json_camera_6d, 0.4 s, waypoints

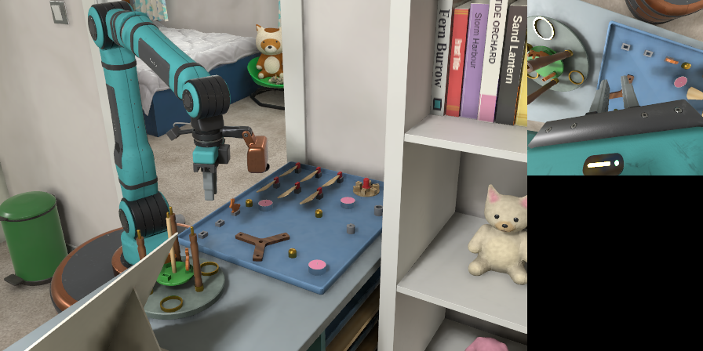R -120 37 1297, 0 91 42, 12 -42 90, 22. Camera 1494, -6 -91 -42
{"arm": {"position": [-0.120, 0.037, 1.297], "rotation": [-0.992, -0.049, 0.112, 0.123, -0.419, 0.900], "gripper": 0.022}}

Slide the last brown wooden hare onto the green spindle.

{"arm": {"position": [-0.096, 0.010, 1.409], "rotation": [-0.801, 0.315, 0.509, 0.449, -0.245, 0.859], "gripper": 0.030}}
